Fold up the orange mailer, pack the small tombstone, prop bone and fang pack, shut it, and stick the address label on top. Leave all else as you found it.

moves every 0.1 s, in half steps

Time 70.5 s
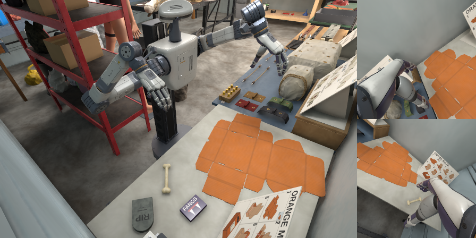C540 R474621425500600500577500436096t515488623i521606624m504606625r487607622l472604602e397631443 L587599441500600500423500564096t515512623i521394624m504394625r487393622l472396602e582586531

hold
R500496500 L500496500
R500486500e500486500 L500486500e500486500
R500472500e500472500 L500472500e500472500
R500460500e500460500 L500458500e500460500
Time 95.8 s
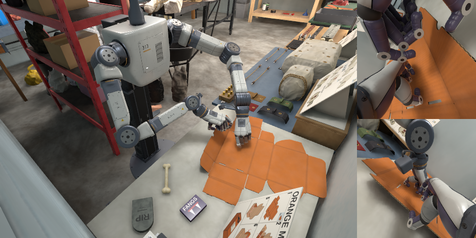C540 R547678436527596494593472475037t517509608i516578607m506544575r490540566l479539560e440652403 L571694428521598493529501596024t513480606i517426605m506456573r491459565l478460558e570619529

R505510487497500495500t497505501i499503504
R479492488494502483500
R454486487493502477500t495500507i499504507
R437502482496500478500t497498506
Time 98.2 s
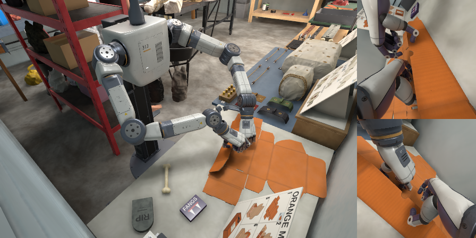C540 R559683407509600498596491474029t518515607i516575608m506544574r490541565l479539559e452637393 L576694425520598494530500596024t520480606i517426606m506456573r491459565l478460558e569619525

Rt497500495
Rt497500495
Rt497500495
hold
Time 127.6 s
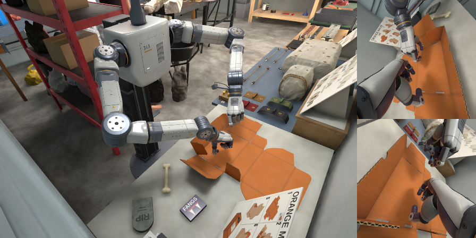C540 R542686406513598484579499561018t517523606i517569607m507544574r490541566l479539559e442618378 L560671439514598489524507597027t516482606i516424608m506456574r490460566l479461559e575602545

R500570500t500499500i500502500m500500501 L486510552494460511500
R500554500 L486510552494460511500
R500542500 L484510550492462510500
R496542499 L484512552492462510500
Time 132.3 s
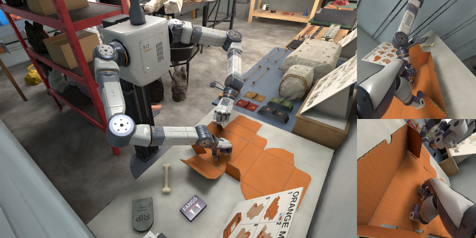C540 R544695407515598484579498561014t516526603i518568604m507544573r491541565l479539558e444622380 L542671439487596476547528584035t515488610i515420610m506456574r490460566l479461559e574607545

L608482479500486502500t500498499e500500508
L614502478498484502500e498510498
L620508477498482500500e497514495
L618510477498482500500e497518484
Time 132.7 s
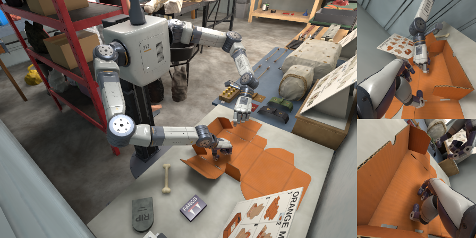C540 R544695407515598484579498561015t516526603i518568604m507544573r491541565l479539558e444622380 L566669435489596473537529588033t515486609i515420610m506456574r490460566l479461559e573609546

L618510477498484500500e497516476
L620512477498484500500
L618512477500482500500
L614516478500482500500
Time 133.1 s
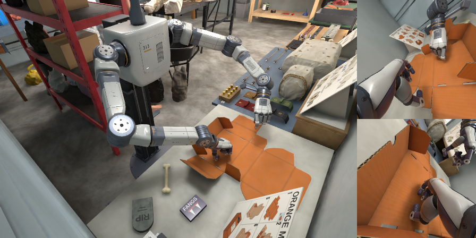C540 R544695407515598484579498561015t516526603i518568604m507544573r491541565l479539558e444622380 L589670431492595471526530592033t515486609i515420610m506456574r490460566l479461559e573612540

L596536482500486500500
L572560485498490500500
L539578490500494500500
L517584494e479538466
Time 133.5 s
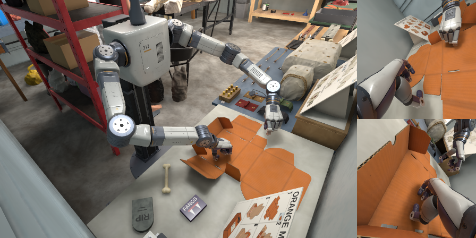C540 R544695407515598484579498561015t516526603i518568604m507544573r491541565l479539558e444622380 L601681430493595470520531593033t515486609i515420610m506456574r490460566l479461559e569619530

L503578495e482532471
L503564493e482528473
L498542490e486518482
L496518489
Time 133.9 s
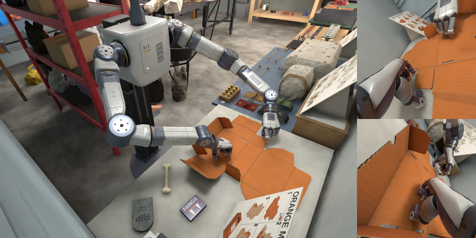C540 R544695407515598484579498561015t516526603i518568604m507544573r491541565l479539558e444622380 L601691429493595470520531593033t515486609i515420610m506456574r490460566l479461559e566625524

L493506485
L488504482
L492502483
L495500487
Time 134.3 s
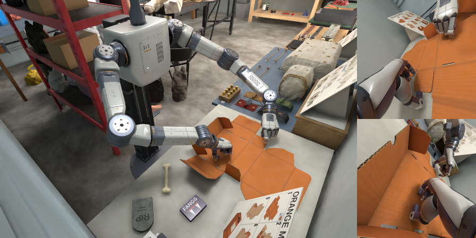C540 R544695407515598484579498561015t516526603i518568604m507544573r491541565l479539558e444622380 L599691428494595470520530593035t514488610i515420610m506456574r490460566l479461559e566625524

L496498489
L495494487
L495488487t502497499
L493484485
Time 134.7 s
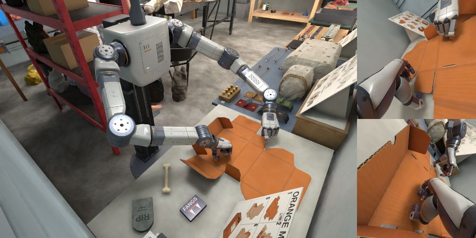C540 R544695407515598484579498561015t516526603i518568604m507544573r491541565l479539558e444622380 L599689427494595470520530593036t513489610i515420610m506456574r490460566l479461559e566624525

L490480484t503496499
L490478482
L487474478t504495498
L484472475
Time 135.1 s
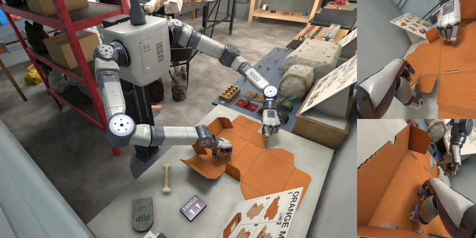C540 R544695407515598484579498561015t516526603i518568604m507544573r491541565l479539558e444622380 L598685426494595470520530593035t513489610i515420610m506456574r490460566l479461559e568621527

L477470470t505495498
L472474465e507480496
L469480461t504497499e506482491
L469486458t504498501e501486487
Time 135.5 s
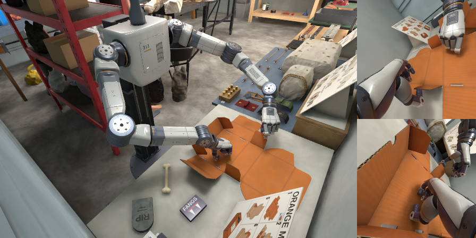C540 R544695407515598484579498561015t516526603i518568604m507544573r491541565l479539558e444622380 L594676421494595470520530593031t517484607i515420610m506456574r490460566l479461559e570617526

L467494458t503500502e499492484
L467500460
L468506462t501502503
L469510461t500504503
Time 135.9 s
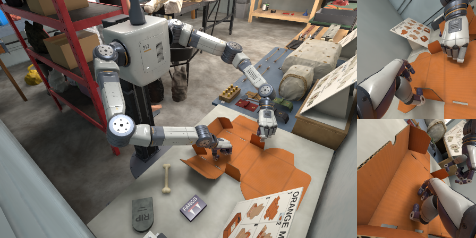C540 R544695407515598484579498561014t516526603i518568604m507544573r491541565l479539558e444622380 L587674413494595470520531593029t518482608i515420610m506456574r490460566l479461559e570615523

L469518461
L472526463t499506502
L475538466t498506502
L477542468
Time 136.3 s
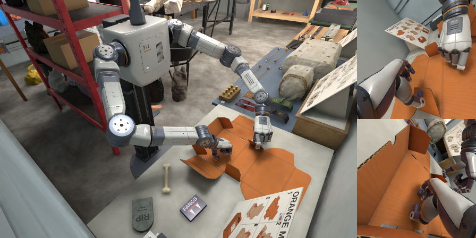C540 R544695407515598484579498561015t516526603i518568604m507544573r491541565l479539558e444622380 L581679407493595470520531593035t516488611i515420610m506456574r490460566l479461559e567617517

L479546470t499502500
L480546472t499501499
L485546477e481520475
L490544484t499499499e483518479
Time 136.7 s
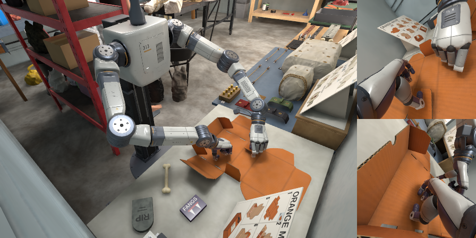C540 R544695407515598484579498561015t516526603i518568604m507544573r491541565l479539558e444622380 L577687403493595470520531593036t515489610i515420610m506456574r490460566l479461559e563622511

L498530488t500499500
L501516494t501499500
Lt501499500
Lt502499500
hold
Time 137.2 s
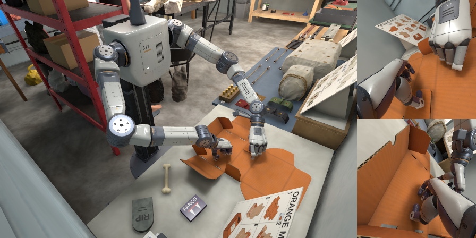C540 R544695407515598484579498561015t516526603i518568604m507544573r491541565l479539558e444622380 L576689402494595470520531593033t515487609i515420610m506456574r490460566l479461559e562623510

hold
Lt502500501
hold
Lt503500501
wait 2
L514468507
L527428523t502501501
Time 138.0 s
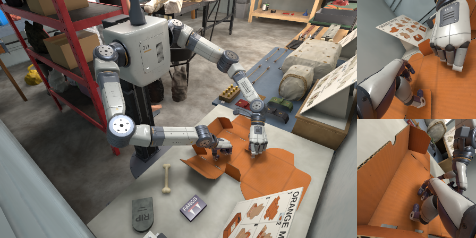C540 R544695407515598484579498561015t516526603i518568604m507544573r491541565l479539558e444622380 L578685403494595470520531593033t518486609i515420610m506456574r490460566l479461559e563622511

L547404537
L552418553t498500500e539446561
L561446567t497500500e530464565
L564476581500504502500e519484570
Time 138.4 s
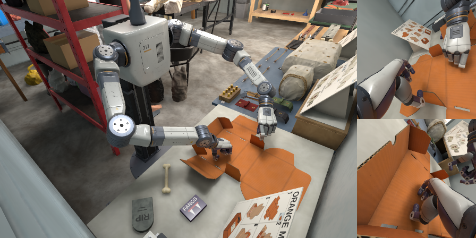C540 R544695407515598484579498561014t516526603i518568604m507544573r491541565l479539558e444622380 L588669415494595470520531593033t516487610i515420610m506456574r490460566l479461559e571612523

L546502595500512502500e512504575
L526516605500518502500e507510580
L511522610500522500500e502512585
L506522609500522500500e499508582
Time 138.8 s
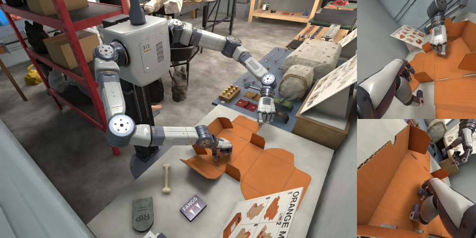C540 R544695407515598484579498561015t516526603i518568604m507544573r491541565l479539558e444622380 L592671434491595470530531590033t515487610i515420610m506456574r490460566l479461559e572613540

L504522609502522502500
L504524609502522502500
L506530605500522502500
L507542594500522502500
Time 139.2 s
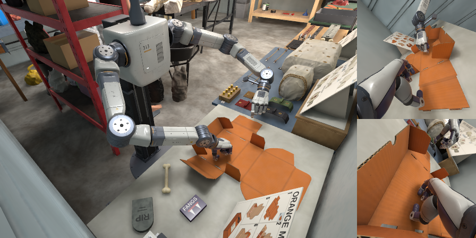C540 R544695407515598484579498561015t516526603i518568604m507544573r491541565l479539558e444622380 L591676459486595472545531584033t515487610i515420610m506456574r490460566l479461559e571614555

L512558565e491516516
L513572532502506502500e491524494
L508576511e492530479
L504566499e493530477
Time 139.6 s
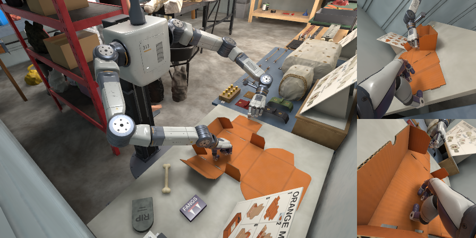C540 R544695407515598484579498561015t516526603i518568604m507544573r491541565l479539558e444622380 L592688467484595473548531582033t515487610i515420610m506456574r490460566l479461559e569619556

L503540493
L498518488
L493506485
L488504480
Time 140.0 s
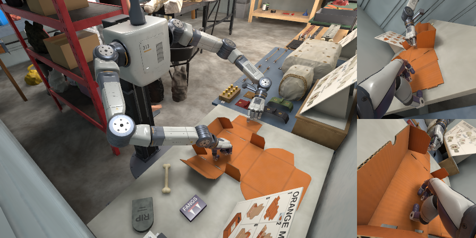C540 R544695407515598484579498561015t516526603i518568604m507544573r491541565l479539558e444622380 L591691465485595473548531582033t515487610i515420610m506456574r490460566l479461559e568621554

L490502482
L495500487
L495498487t500498499
L495494487
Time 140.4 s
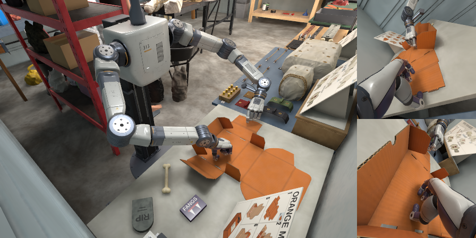C540 R544695407515598484579498561015t516526603i518568604m507544573r491541565l479539558e444622380 L590691464485595474548530582037t515490611i515420610m506456574r490460566l479461559e568621554

L493486485t501496498
L492482483t501495498
L490476482
L488472480t502494497
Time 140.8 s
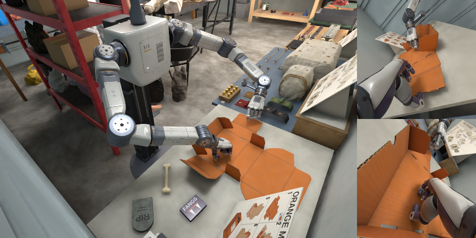C540 R544695407515598484579498561015t516526603i518568604m507544573r491541565l479539558e444622380 L590686464485595474548530582037t514490610i515420610m506456574r490460566l479461559e569619555

L485470477t502493497
L480470472t503493497
L475468466t503493497e506484501
L469468459t502493498e507484496
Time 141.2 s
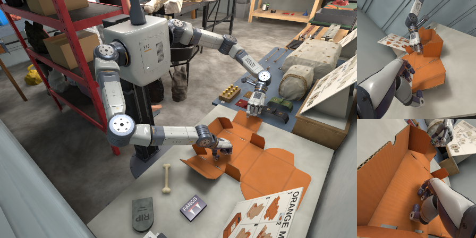C540 R544695407515598484579498561015t516526603i518568604m507544573r491541565l479539558e444622380 L587678461486595474548530582032t516485607i515420610m506456574r490460566l479461559e570616557

L464476456e505486495
L467482460t501497500
L498490492t501499501
L532496528497500505500t502500502
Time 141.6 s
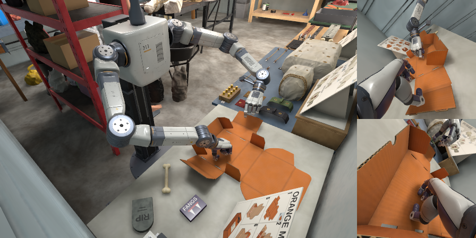C540 R544695407515598484579498561014t516527603i518568604m507544573r491541565l479539558e444622380 L584674457485595474548530582029t517482607i515420610m506456574r490460566l479461559e571613556

L555518550493498506500t499503502
L551548549491500506500t498504502
L535576531489500508500
L519586510486500509500
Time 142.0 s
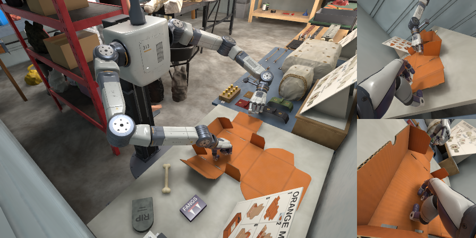C540 R544695407515598484579498561015t516526603i518568604m507544573r491541565l479539558e444622380 L592683466481592467546538580033t516486610i515420610m506456574r490460566l479461559e569618558

L490564482489500506500
L469524459
L466478456500500500500
L472450465
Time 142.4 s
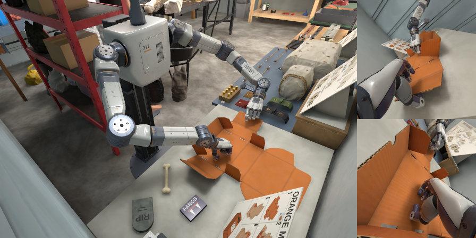C540 R544695407515598484579498561015t516526603i518568604m507544573r491541565l479539558e444622380 L586685460479591463546542578033t515487610i515420610m506456574r490460566l479461559e567624554

L479436470
L477436466
L471444461504500499500
L466450456509500496500t500500499
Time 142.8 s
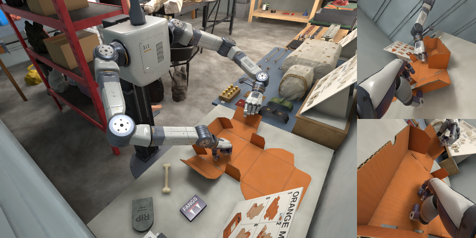C540 R544695407515598484579498561015t516526603i518568604m507544573r491541565l479539558e444622380 L580672454480591465546540579034t515487610i515420610m506456574r490460566l479461559e568619557

L461460449516500490500
L455468442524500487500e521454465
L452478438527500484500t500499500e523448446
L452486438529500484500
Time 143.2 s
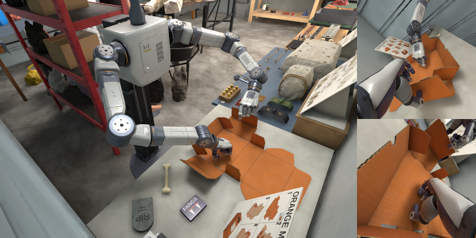C540 R544695407515598484579498561015t516526603i518568604m507544573r491541565l479539558e444622380 L572666444489597480549523584034t515487609i515420610m506456574r490460566l479461559e573611550

L453494440531500483500
L458500445531500483500
L476504464520500488500
Lt501499500
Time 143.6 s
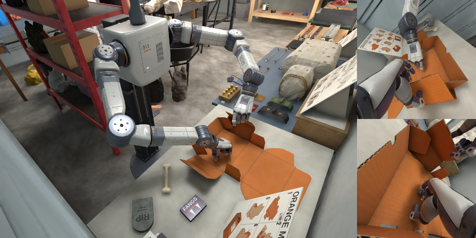C540 R544695407515598484579498561014t516526603i518568604m507544573r491541565l479539558e444622380 L564665436499600497551503586033t515487609i515420610m506456574r490460566l479461559e575603536

hold
hold
hold
hold
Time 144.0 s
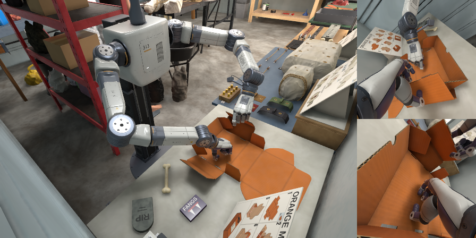C540 R544695407515598484579498561015t516526603i518568604m507544573r491541565l479539558e444622380 L565665436499600497551503586033t515486609i515420610m506456574r490460566l479461559e575603536

L525480523489498508500
L548454545481498514500i501505497
L557428537482500510500t500498500i500502500e503484563
L544424503488504502500t500495499i500503500m500500498r500500498l500500499
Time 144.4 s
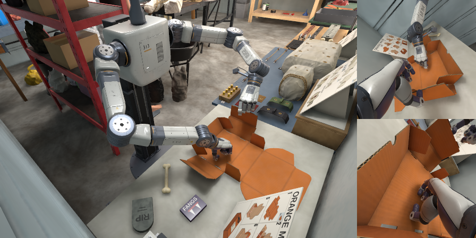C540 R544695407515598484579498561015t516526603i518568604m507544573r491541565l479539558e444622380 L572654442493599486550515585031t516485609i516423610m506456574r490460566l479461559e575602546

L546460458496508489500t500494499i500502501m500500497r500500497l500500498
L554514427499512478500t500495499i500504499m500500497l500500497
L564546413500514471500t500500498i500501498m500500502r500500502l500500501
L564556413500514469500t501494498i501507498e487512399
